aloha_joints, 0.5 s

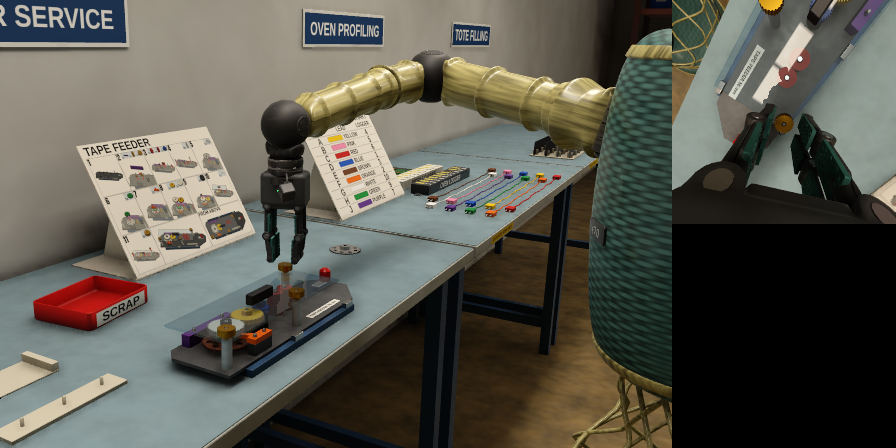R joints 104 55 72 114 95 81 156, 676 -252 110, 0 0 -100, 99 -15 0, 32. Torso joints 616. Base. Camera 550 985 488, 3 -97 -25, -100 -3 2
[1.816, 0.968, 1.260, 1.992, 1.654, 1.416, 2.717, 0.29, 0.616, 0.000, 0.000, 0.000]

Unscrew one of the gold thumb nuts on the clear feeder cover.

[1.797, 0.964, 1.243, 1.990, 1.633, 1.391, 2.721, 0.28, 0.616, 0.000, 0.000, 0.001]
